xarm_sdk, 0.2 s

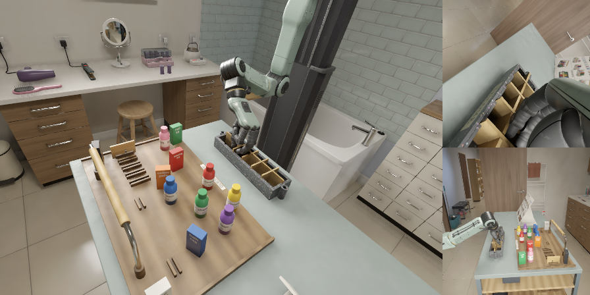R 469 157 64, 26 3 -97, 6 100 4, 18, tips 20 38 149, 31 77 150, 9 74 150, -14 48 79. Base. Camera 966 550 527, -57 -55 -61, -75 65 12
arm.set_servo_cartesian([469.4, 156.6, 63.9, 177.4, 15.0, 175.7])
arm.set_gripper_position(135)
arm.move_thumb(19.6, 38.4, 148.9)
arm.move_index(31.2, 77.4, 150.3)
arm.move_middle(8.7, 74.3, 150.3)
arm.move_ring(-13.7, 48.5, 79.2)
base.move(0.0, 0.0, 0.0)

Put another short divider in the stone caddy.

arm.set_servo_cartesian([471.1, 154.7, 78.0, 177.4, 15.0, 175.8])
arm.set_gripper_position(130)
arm.move_thumb(19.7, 38.4, 148.9)
arm.move_index(31.2, 76.0, 150.3)
arm.move_middle(8.7, 73.6, 150.2)
arm.move_ring(-13.7, 48.5, 79.3)
